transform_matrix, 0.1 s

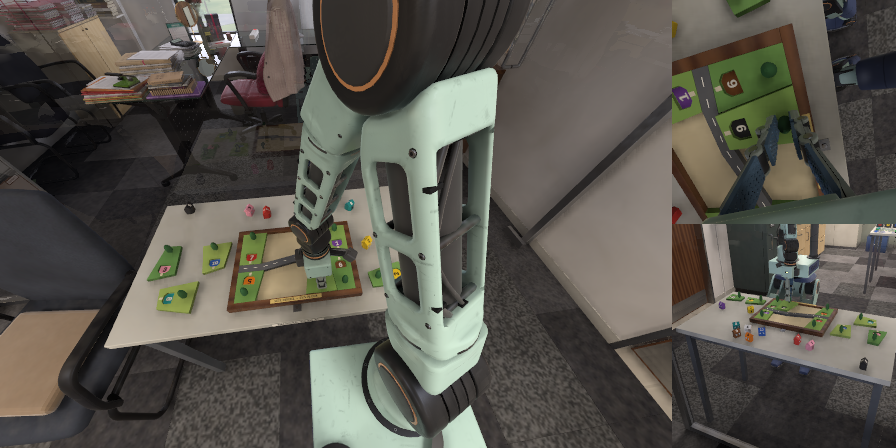R 307 130 785, 6 -3 -100, -100 -2 -6, 18. Base. Camera -4 126 1412, 63 -8 -77, -12 -99 0
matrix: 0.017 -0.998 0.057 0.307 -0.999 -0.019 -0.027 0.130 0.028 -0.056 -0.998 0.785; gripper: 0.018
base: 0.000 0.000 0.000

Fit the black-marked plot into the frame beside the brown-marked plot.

matrix: 0.018 -1.000 0.022 0.308 -1.000 -0.019 -0.023 0.130 0.023 -0.022 -0.999 0.783; gripper: 0.010
